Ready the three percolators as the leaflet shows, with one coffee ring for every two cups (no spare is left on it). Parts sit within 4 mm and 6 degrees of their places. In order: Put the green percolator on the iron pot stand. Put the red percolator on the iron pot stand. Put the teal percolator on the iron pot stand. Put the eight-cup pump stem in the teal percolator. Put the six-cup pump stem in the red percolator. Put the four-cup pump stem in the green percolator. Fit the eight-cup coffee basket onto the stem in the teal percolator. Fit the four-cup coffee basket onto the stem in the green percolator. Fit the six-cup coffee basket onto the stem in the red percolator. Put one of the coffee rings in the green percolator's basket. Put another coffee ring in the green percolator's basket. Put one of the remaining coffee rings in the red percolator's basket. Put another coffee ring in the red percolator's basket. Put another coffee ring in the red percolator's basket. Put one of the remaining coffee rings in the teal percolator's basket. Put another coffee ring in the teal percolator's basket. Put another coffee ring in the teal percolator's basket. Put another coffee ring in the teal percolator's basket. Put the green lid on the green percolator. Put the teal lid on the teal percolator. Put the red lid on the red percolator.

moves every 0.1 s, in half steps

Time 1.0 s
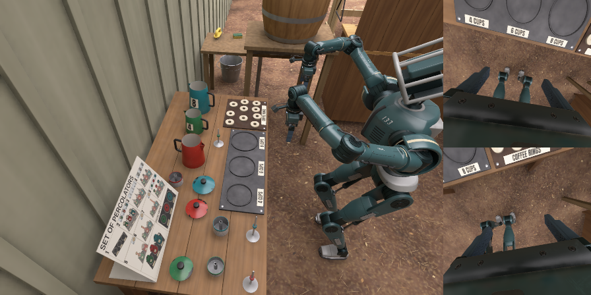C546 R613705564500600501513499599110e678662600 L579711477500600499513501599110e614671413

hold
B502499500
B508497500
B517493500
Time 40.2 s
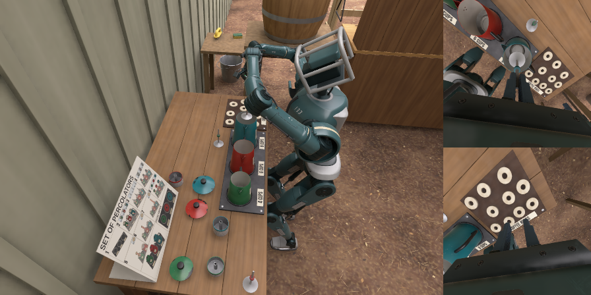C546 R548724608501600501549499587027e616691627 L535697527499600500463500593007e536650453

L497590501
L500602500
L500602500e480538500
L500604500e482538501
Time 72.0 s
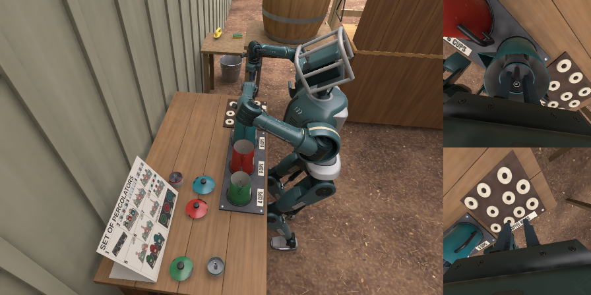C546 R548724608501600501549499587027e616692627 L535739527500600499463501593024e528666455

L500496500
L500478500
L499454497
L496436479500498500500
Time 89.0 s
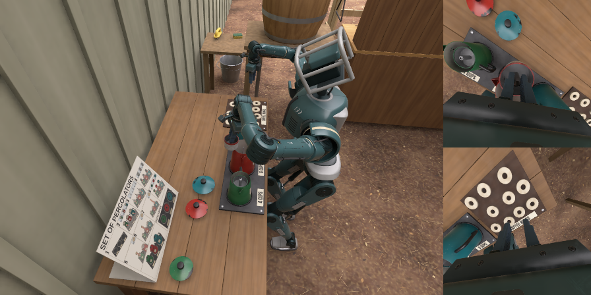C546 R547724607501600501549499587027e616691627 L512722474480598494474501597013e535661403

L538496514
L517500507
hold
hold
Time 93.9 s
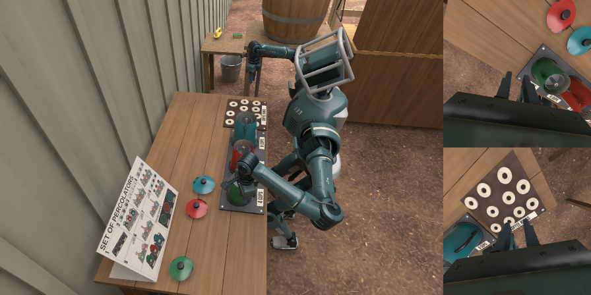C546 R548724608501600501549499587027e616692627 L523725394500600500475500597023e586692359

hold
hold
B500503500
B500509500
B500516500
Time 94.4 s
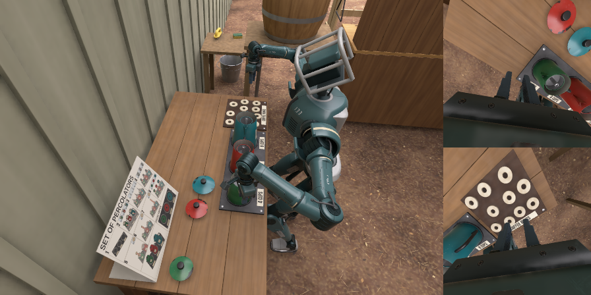C546 R547724606501600500549499587027e616692626 L523724393500600500475500597023e586692358

B500522500
B499527500
B499530499
B499533499
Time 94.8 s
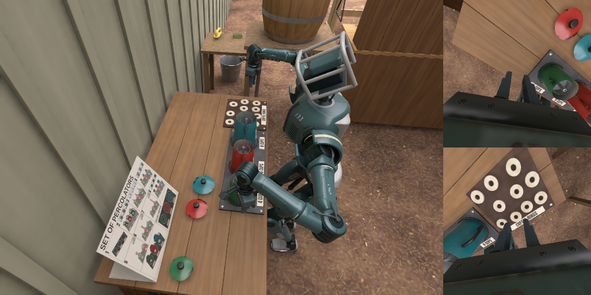C546 R546724595501600501549499587027e615692615 L522725382500600500475500597023e585692347

B500535500
B500534500
B500533500
B499531500
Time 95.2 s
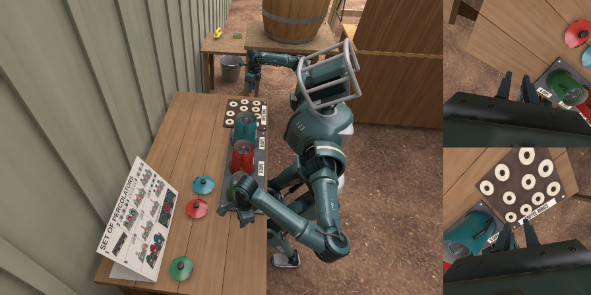C546 R545724582501600501549499587027e614692600 L520725369500600500475500597023e583692332

B499527500
B500522499
B500516499
B500510500
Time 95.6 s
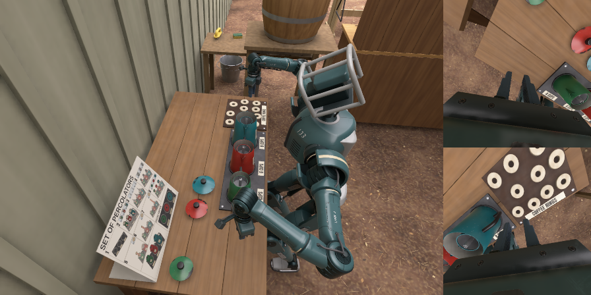C546 R544724571501600501549499587027e613692590 L519725358500600500475500597023e582692322

hold
hold
hold
hold
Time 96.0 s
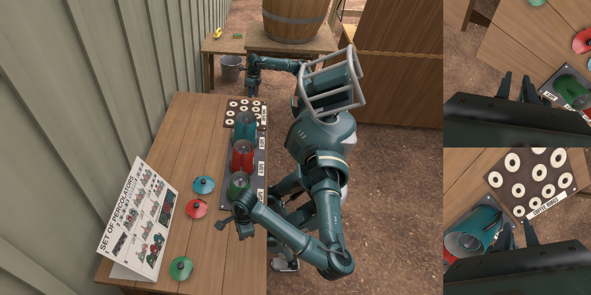C546 R544724570501600501549499587027e613692589 L519725357500600500475500597023e582692322

hold
R496520505500502500540
R492544510500504500540
R488570514500506500540
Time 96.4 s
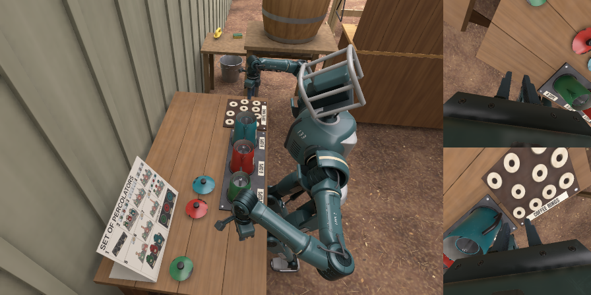C546 R543729571501600501550499587036e613692589 L519725357500600500475500597023e582692322

R483588519501508503533
R482600523501508503500
R480602522499508502500
R481598520499508502500
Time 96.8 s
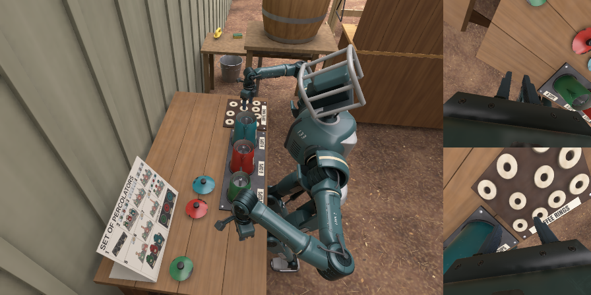C546 R539749575501600500555499584069e613693589 L519725357500600500475500597023e582692321

R483592521501508503500
R486574518501508503500
R488550512
R494524504
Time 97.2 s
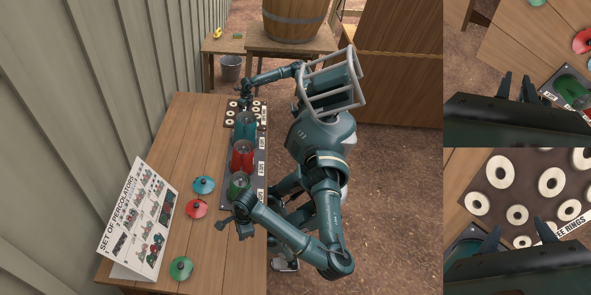C546 R536764578500600500559500581069e609693589 L519725357500600500475500597023e582692321

hold
R500500500
R500500500500502500500
hold
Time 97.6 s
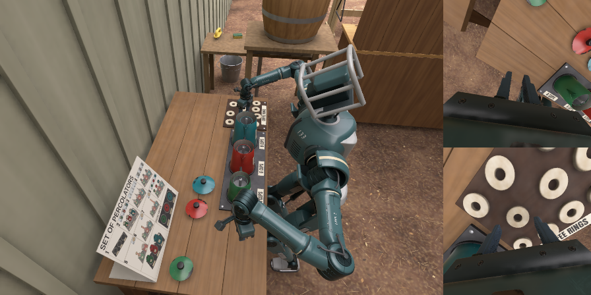C546 R536766579500600500560500580069e608693589 L519725356500600500475500597023e582692321

R500498500
R500502500
R499520502
R500540504
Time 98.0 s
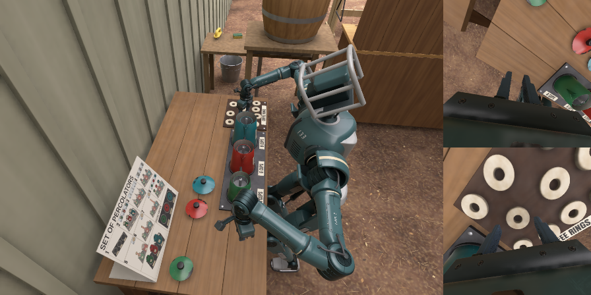C546 R536769579500600500560500580069e608693589 L519725356500600500475500597023e582692321

R500544504
R501536503
R500520500
hold
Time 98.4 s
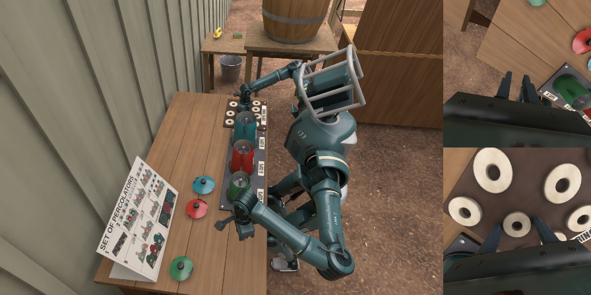C546 R536776579500600500560500580069e606693589 L519725356500600500475500597023e582692321

R500500500
R500500500500500500482
hold
hold
hold
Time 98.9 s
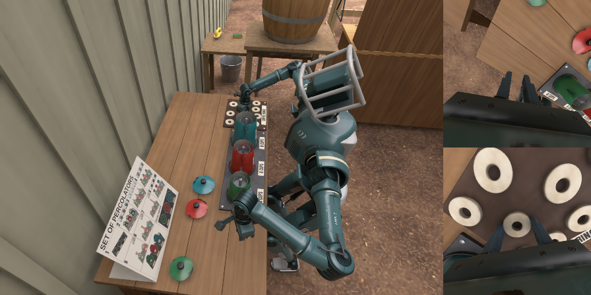C546 R536776579500600500560500580055e606693589 L519725356500600500475500597023e582692321

hold
hold
R500500500500500500495
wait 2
R500498500
R500492500
R500474500
R501452498
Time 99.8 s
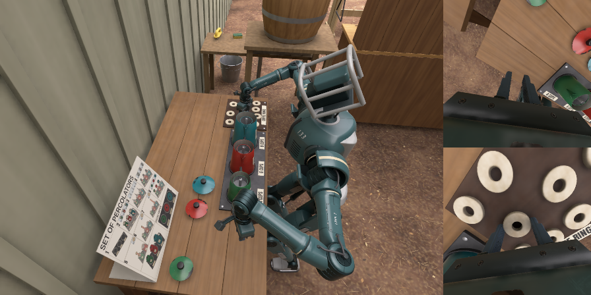C546 R536772579500600500560500580055e607693589 L519725356500600500475500597023e582692321

R500428494
R498408488
R497398481500500500500
R496396472
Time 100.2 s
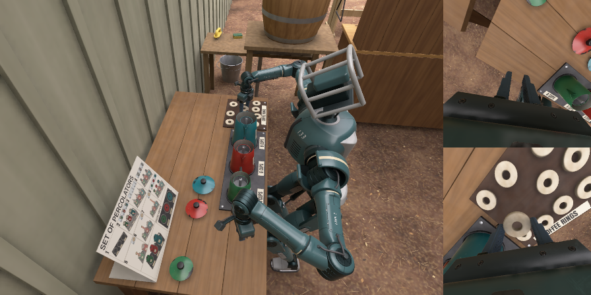C546 R535751576499600501560500580055e610693589 L519725356500600500475500597023e582692321

R495402459
R495408450
R494412437
R493422428
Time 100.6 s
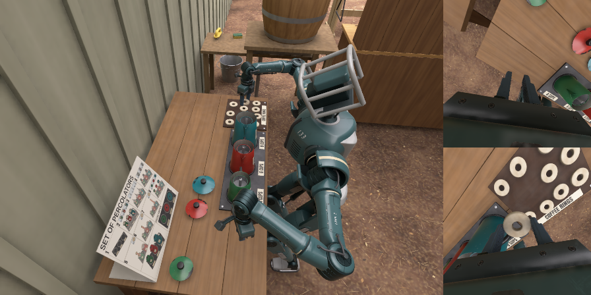C546 R535734566499600501560500580055e606690589 L519725356500600500475500597023e582692321

R493434419e455464494
R492442410
R493452404
R492462399
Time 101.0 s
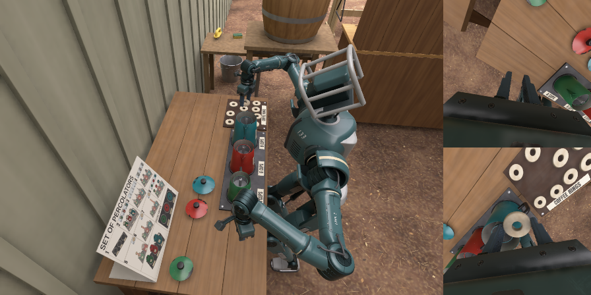C546 R533720545499600502560499580055e595682588 L519725356500600500475500597023e582692321

R489472396
R489482396e432456471
R491494392e429456464
R493500393e426464458
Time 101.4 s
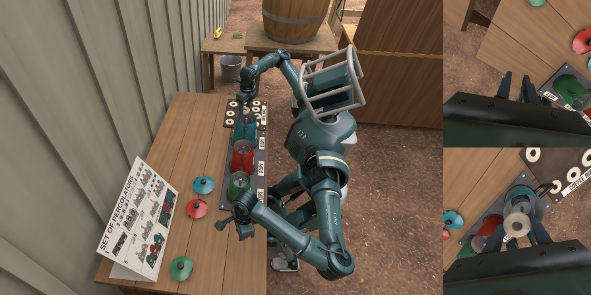C546 R531717522499600502560499580055e580672581 L519725356500600500475500597023e582692321

R491508392e423466451
R490514394e425468445
R490518394e425474436
R490522394e425480430
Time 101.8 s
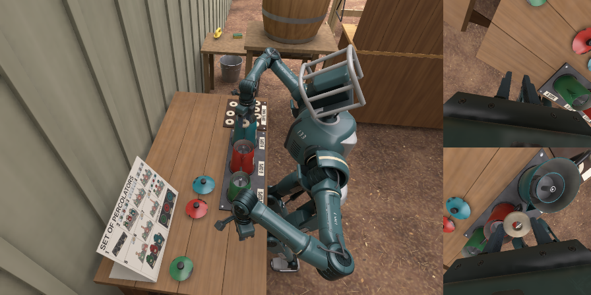C546 R529720499500600502560499580055e563665569 L519725356500600500475500597023e582692321

R490524394e428484422
R488524393e433488418
R489524396e439494414
R490526394e443498409
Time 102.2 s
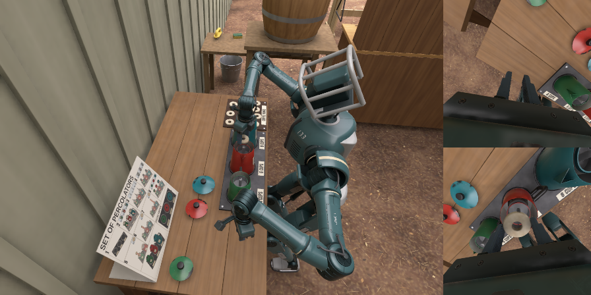C546 R528725476500600502560499580055e548662550 L519725356500600500475500597023e582692321

R490526394497500501500e451500406
R489524396e458504402
R489524396
R488524393
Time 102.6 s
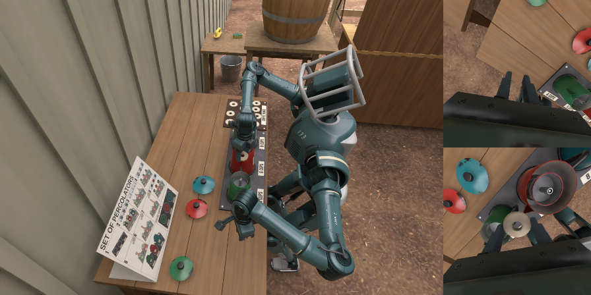C546 R526731453500600501560499580055e538663529 L519725357500600500475500597023e582692321

R489524398
R488522404
R491518423
R494512448
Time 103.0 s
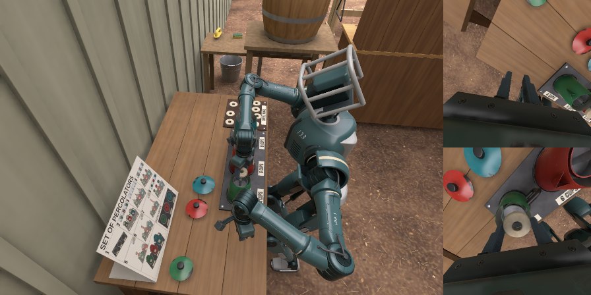C546 R525735434500600501560499580055e534667509 L519725356500600500475500597023e582692321

R496506474
hold
hold
hold
hold
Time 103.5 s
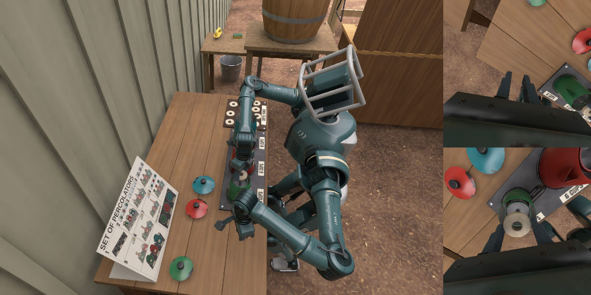C546 R524735432499600500560500580055e534668506 L519725356500600500475500597023e582692321

hold
R497500501
hold
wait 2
R501514503
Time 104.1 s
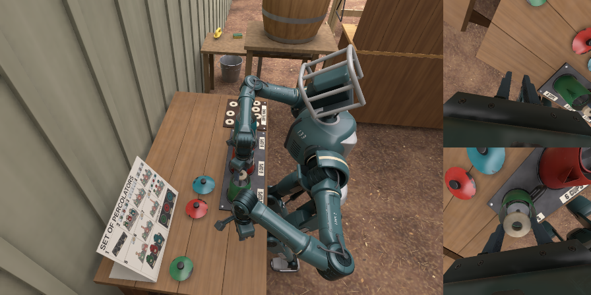C546 R524736433499600501560500580055e534668506 L519725356500600500475500597023e582692321

R501528503
R499532502
R500528500
R500526500e498508495
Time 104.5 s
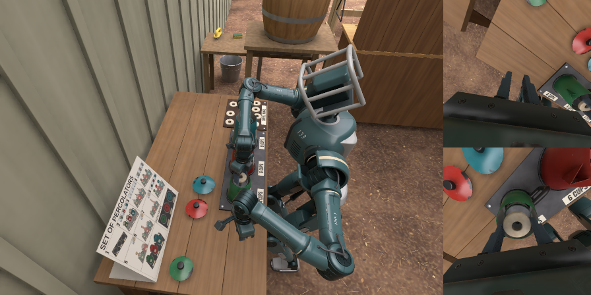C546 R524742433499600501560500580055e533671506 L519725356500600500475500597023e582692321

R500524500e498508495
R500520500e498508495
R500520500e498508499
R500512500e499504497
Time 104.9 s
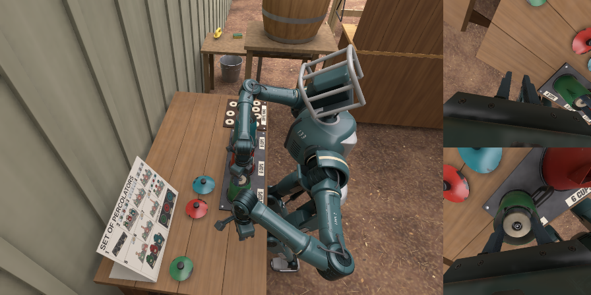C546 R524746433499600501560500580055e533673505 L519725356500600500475500597023e582692321

hold
hold
hold
R500500500500500500510
hold
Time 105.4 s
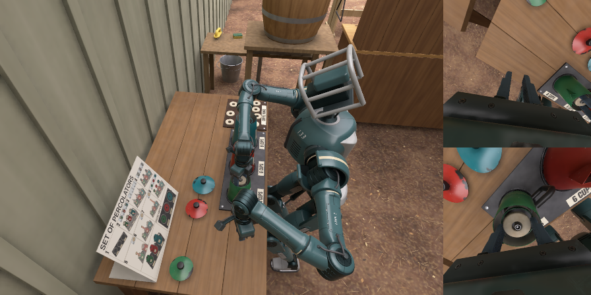C546 R524747433499600501560500580055e533673505 L519725356500600500475500597023e582692321

hold
R500496500
R500476500500500500494
R499450502
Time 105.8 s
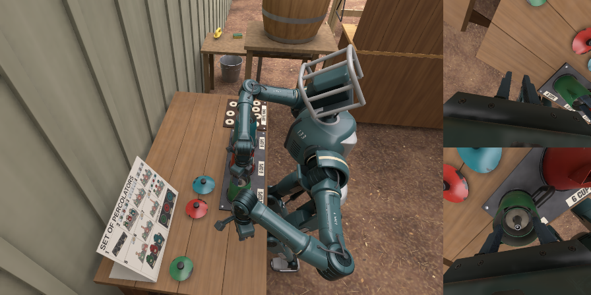C546 R524745433499600501560500580060e533672506 L519725356500600500475500597023e582692321

R502422512
R505408528
R511412552
R517424574501500498512
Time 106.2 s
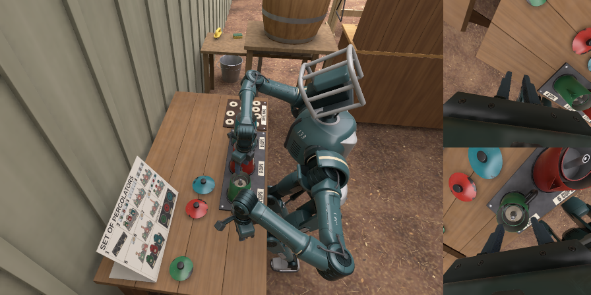C546 R525729437499600500560500580057e536663513 L519725356500600500475500597023e582692321

R520448591501502498500
R523466601e528478599
R524482608500504500500e534486605
R525496610e538498605
